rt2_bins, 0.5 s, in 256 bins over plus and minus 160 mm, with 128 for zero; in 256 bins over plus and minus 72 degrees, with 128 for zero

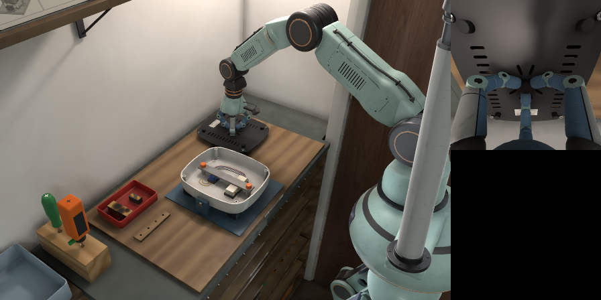R 589 -119 31, 1 -1 -100, 49 87 0, 18, tips 0 -17 131, 15 8 131, -15 8 132. Base. Camera -89 901 892, 45 -65 -61, -82 -57 0

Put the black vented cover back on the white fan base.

0 127 128 140 128 128 128 249 128 133 123 122 125 119 134 125 119 128 128 128
